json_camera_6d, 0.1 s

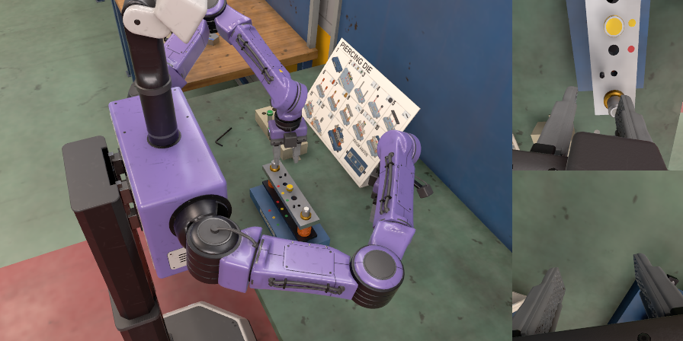R 321 98 1195, 1 70 71, -53 61 -59, 72. L 82 -35 1287, 1 70 71, -99 12 -11, 42. Base. Camera 1077, -1 -70 -71
{"right": {"position": [0.321, 0.098, 1.195], "rotation": [0.847, 0.372, -0.379, -0.532, 0.606, -0.591], "gripper": 0.072}, "left": {"position": [0.082, -0.035, 1.287], "rotation": [0.159, 0.701, -0.695, -0.987, 0.119, -0.106], "gripper": 0.042}, "base": [0.000, 0.000, 0.000]}

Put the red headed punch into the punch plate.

{"right": {"position": [0.322, 0.098, 1.195], "rotation": [0.847, 0.372, -0.380, -0.532, 0.606, -0.591], "gripper": 0.072}, "left": {"position": [0.080, -0.055, 1.306], "rotation": [0.262, 0.685, -0.680, -0.965, 0.192, -0.178], "gripper": 0.042}, "base": [0.000, 0.000, 0.000]}
